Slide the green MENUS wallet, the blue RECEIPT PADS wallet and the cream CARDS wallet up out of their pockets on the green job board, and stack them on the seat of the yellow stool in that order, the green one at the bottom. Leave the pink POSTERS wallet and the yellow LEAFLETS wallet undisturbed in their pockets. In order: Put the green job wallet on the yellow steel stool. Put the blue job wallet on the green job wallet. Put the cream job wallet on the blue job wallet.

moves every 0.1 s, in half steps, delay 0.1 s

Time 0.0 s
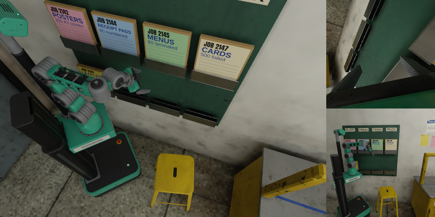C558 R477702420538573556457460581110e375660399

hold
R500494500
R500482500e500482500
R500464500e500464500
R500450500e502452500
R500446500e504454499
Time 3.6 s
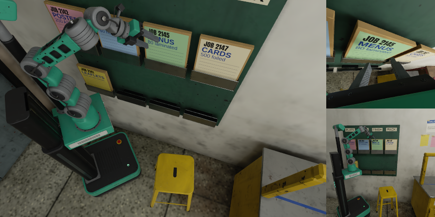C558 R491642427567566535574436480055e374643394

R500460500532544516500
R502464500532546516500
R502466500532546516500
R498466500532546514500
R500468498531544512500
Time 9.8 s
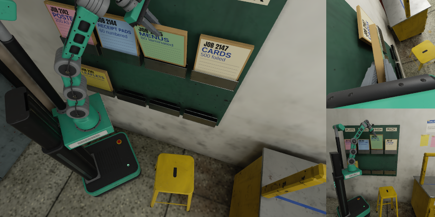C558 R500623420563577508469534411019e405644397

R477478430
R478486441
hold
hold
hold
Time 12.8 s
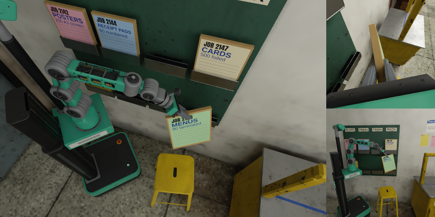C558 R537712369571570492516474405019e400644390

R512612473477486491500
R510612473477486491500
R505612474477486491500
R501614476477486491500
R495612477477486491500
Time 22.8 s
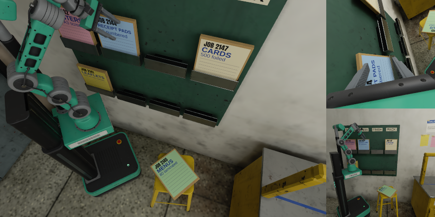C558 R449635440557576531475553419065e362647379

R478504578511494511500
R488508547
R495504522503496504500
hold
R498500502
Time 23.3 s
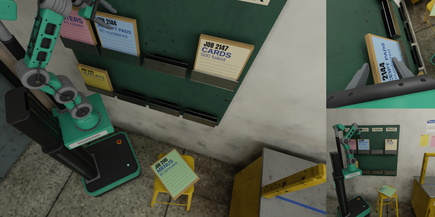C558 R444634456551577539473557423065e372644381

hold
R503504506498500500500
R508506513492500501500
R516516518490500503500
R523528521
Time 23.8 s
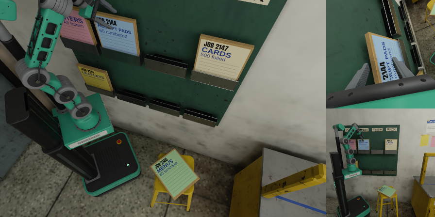C558 R444634457550578538473556421065e374644382

R522536519
R520534517
R518530515
R513524510
R506516503
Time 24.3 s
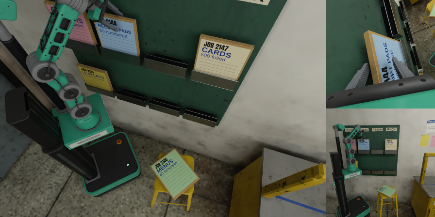C558 R450642462549579536472553420065e382642389

R502510498500500502500
R501508496
R501506494
R501504494500500502500
hold
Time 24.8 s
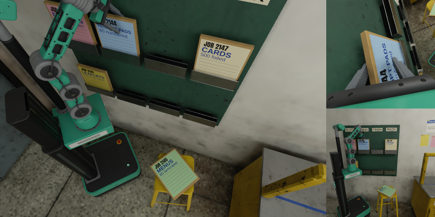C558 R451644461548580536472553420065e383642390

hold
hold
R500500500500498500460
R500500500500498500460
R500498500500500500460
hold
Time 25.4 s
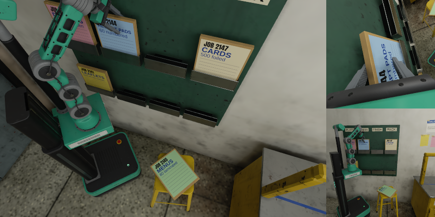C558 R451645461548580536472553420065e382642390

R500500500500500500460
R500502498500500500460
R500502500500500500460
R502502502500500500490
R501496504502500498490
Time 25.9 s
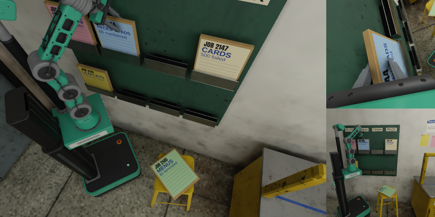C558 R450644460548580535472552419043e382642389

R500486500506500497490
R499472496510500497500
R495456491513500496500
R494442485515500494500
R495438477
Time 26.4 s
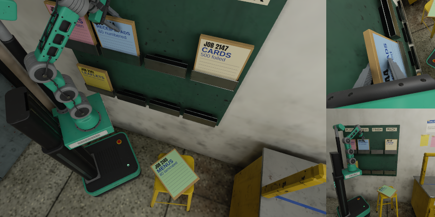C558 R450642459548580535472552419042e378642387

R496444469
R493452459
R488464452507502495490
R485476446504502497490
R482486441502502498490
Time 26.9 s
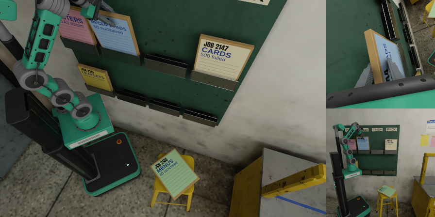C558 R447631451549578538473555421037e370644379

R480494439500502500490
R483504443498502500468
R500500500500500500500
hold
hold
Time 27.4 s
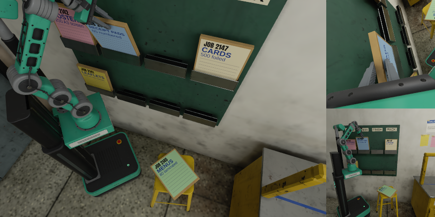C558 R444630443549578539473555421026e365647375

R500500500
hold
R500498498500500500500
hold
hold
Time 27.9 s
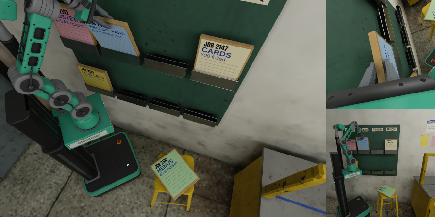C558 R444630443548579538473554420025e366646376

hold
hold
R500500500502500498516
hold
hold
hold
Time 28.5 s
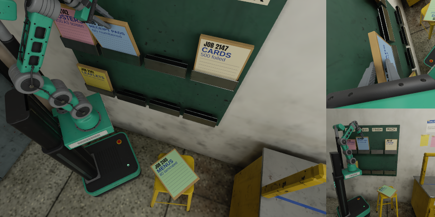C558 R444630443548579537473554420032e367646376

hold
R500500500502500500500
R502508502502502500500
R503520508502502500500
R506532513502502500500
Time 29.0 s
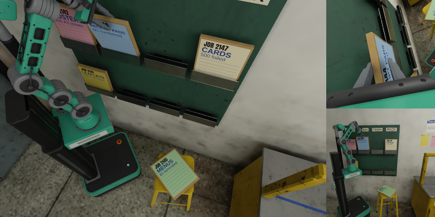C558 R444630443549578539473556421042e366646375

R508536515500502500500
R507530511
hold
hold
R500506500
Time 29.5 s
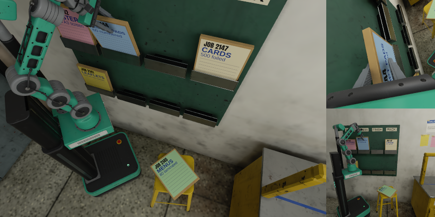C558 R445635446550578538473556422042e363647375

hold
hold
R501502504500500502493
R503500508
R503500508500500500460
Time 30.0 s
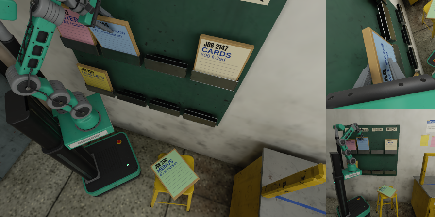C558 R446636446549578538472556422042e364647375

R503500504500500500460
R500500500500500500462
hold
R503496508
R506486517
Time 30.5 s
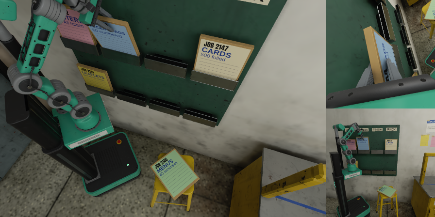C558 R446636447549579537472554420033e365646376

R508476519
R506470517
R499470504
R492472487511500495500
R486480470
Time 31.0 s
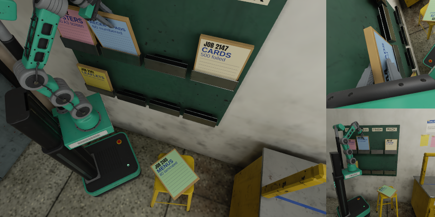C558 R446631447548581535472552419032e371644380

R481490457
R481498447
R481502443
R483502449
R485498460
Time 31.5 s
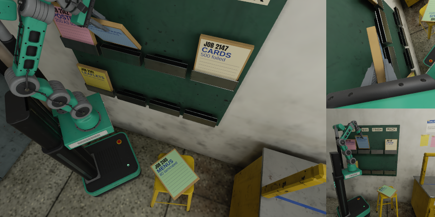C558 R442630436549579538473555421019e363648374

R487492462
R485490450
R480488439
R477488432
R483492447
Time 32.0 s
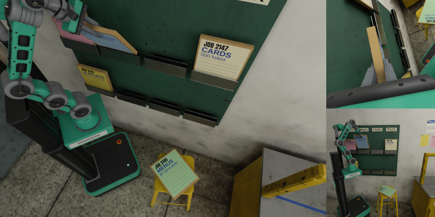C558 R437628423549578539473556421019e357650373

R492496473
hold
hold
hold
R511520489494500501500
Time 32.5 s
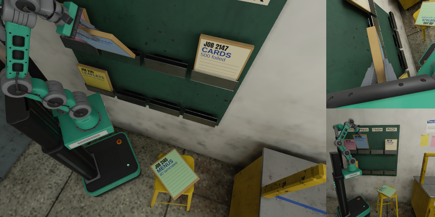C558 R436628418549578538472555421019e354651375

R525544479486500500500
R540570469478500501500
R547584462475498503500
R555596463475498505500
R559598467475496503500
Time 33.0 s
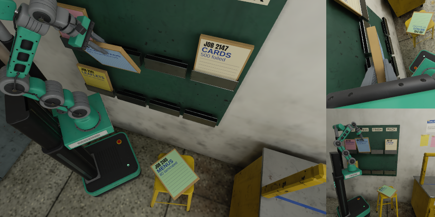C558 R444643411548584526473542413019e351652378

R560598472478494501500
R558596473480492501500
R560596476478492501500
R561596478478492499500e518496498
R555586479480494499500
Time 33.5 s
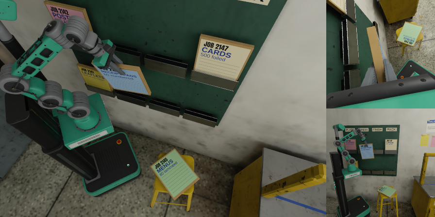C558 R460668404546588511478523405019e350652380

R549578480482494500500
R547576480482494500500
R549586482480494499500
R553594479476492499500
R556598475472492500500
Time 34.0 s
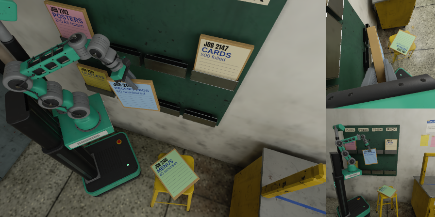C558 R472690399546589497483506402019e354651382

R554598477472492500500
R554600477470492500500
R554600475470492500500
R552600475470490500500
R550598476470490498500
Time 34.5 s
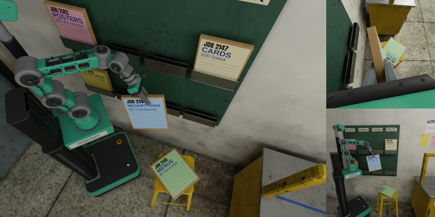C558 R486715393546586478490480402019e366647385

R548600476468490498500
R548600476468490498500
R546602474470490500500
R542602473470490498500
R540600471468490498500
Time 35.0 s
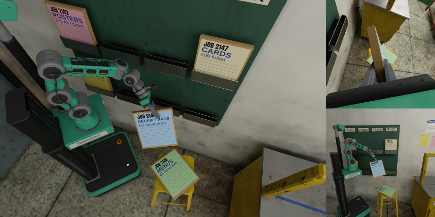C558 R499741386550577460498455411019e387645393

R538600471466488496500
R538600471466486496500
R534602470468484496500
R534602470468484496500
R530604470468482496500
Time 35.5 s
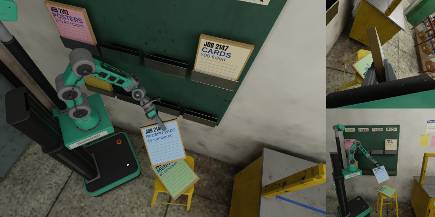C558 R508767378557562446505432427019e414653405

R528604469466482496500
R525604467466480496500
R521604466467480494500
R517602464469480494500
R515604466469478494500
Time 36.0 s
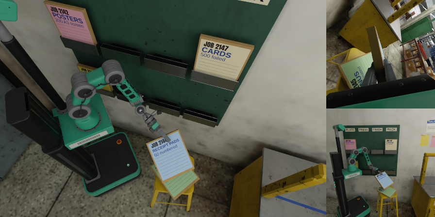C558 R515793369569542441512413451019e440680416

R512604467469476494500
R506606467469476494500
R502596472473478494500
R497580475476482495500
R498566484482486496500
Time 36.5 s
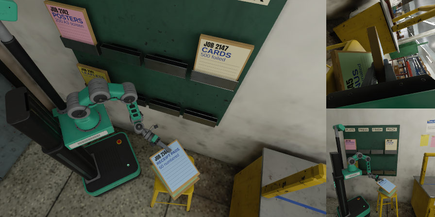C558 R517819361582524448514404478019e453720414

R499562494489492494500e447590473
R498560500493498493500
R498552502495500491500
R498548502497500496500
R502532502497500496500
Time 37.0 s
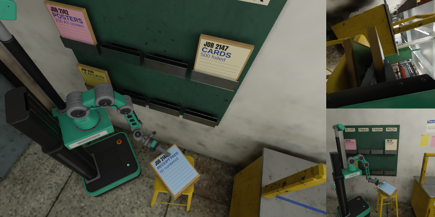C558 R517834359585515449510401486019e445744409

R500520502
R500512502
hold
R500504500
hold
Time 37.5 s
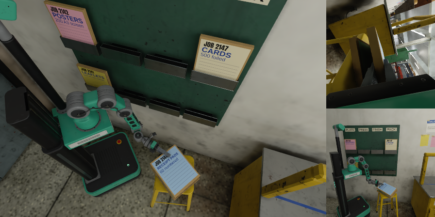C558 R517837359585512449508401490019e442753409

R500502500506498503536
R502504498507498505500
R504504499511498510500
R504508497516498516500
R505510495521498521500
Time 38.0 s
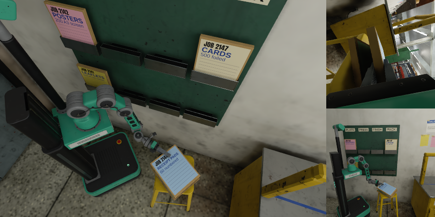C558 R517837359585516450510401487024e443750409

R507502495523500523500
R507502495523500523500
R507502495523500523500
R504508497523498525500
R503508496519498523500
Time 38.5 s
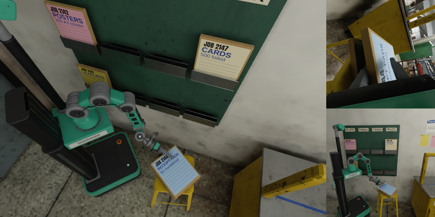C558 R519838357580540455528409469054e451728403

R498506500518500518500
R469504536511500511500
R433498582505500507500
R435486582
R464472544501500504500
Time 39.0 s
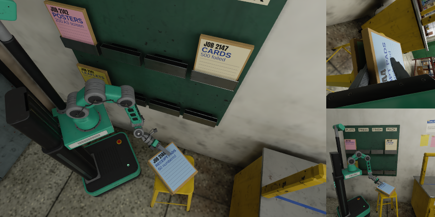C558 R511838367575554461539417460055e452715404

R492452511505500507500
R500432500507500509500
R502442500503500506500
R502472498
hold
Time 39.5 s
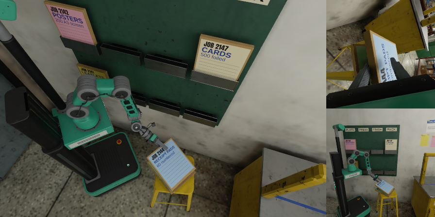C558 R508826370572559462543420457055e448699407

hold
hold
hold
R502516498
R503534496
R503544496
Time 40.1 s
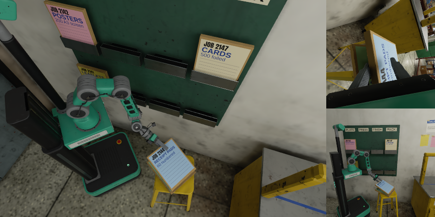C558 R509827370572558462543420457055e448699406

R504540497
R502532498
R497524506
R466510542
R438496572
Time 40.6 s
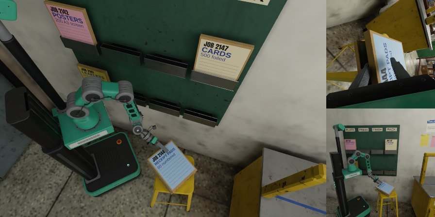C558 R509836369572559462543420458055e450709407

R441482565
R469468534500500500500
R488446513
R493430507
R496448503
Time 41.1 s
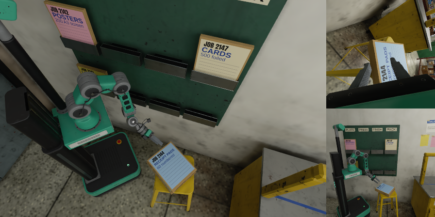C558 R499830381572559463543420457055e443704420

hold
R500500498
hold
hold
R508476503502504498494
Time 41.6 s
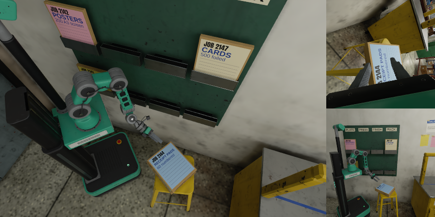C558 R499824382572559462543420457055e441697419

R515448508507508495500
R525418511511512491500
R528400514513516490500
R530388514514518488500
R530386514514518486500
